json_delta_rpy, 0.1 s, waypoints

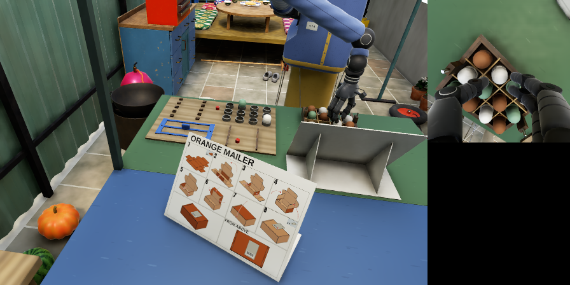R 627 217 915, 1 1 -100, 81 -58 0, 41, tips 0 -32 177, 15 33 179, -15 31 178. Base. Camera 1977 147 1604, -75 -32 -59, -42 91 3

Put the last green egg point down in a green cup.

{"arm": {"position": {"x": -1.0, "y": -73.3, "z": 36.0}, "rotation": {"roll": -0.1, "pitch": 0.4, "yaw": 0.0}, "grip": 0.29, "thumb": {"thumb_x": 0.0, "thumb_y": -1.7, "thumb_z": 0.2}, "index": {"index_x": 0.0, "index_y": -0.9, "index_z": 0.0}, "middle": {"middle_x": 0.0, "middle_y": 1.0, "middle_z": -0.1}}, "base": {"forward": -0.2, "left": 0.7, "turn_left": 0.0}}
